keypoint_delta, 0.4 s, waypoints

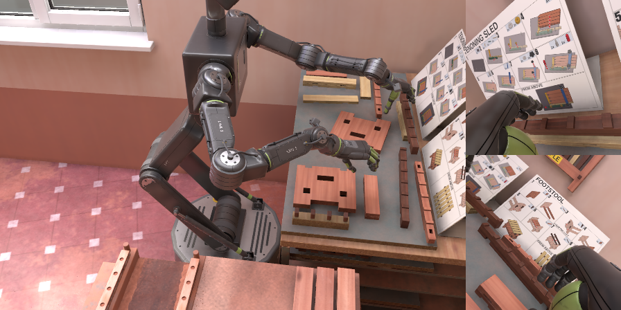R 362 1033 1130, 34 94 4, 93 -34 12, 37, tips 15 21 124, 21 73 126, 4 72 125, -12 73 121, -28 75 109. L 586 1073 1507, 12 99 3, -92 12 -38, 96, tips 15 12 123, 21 -106 124, 4 -106 125, -13 -107 122, -28 -101 104. Base. Camera 1972, -3 65 76, 100 4 0

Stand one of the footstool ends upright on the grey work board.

R500500500t500499500i500500500m500501500r500500500l500500500 L479508518510492459453509543t500500500i500500500m500501500r500501500l499497498 B500500500
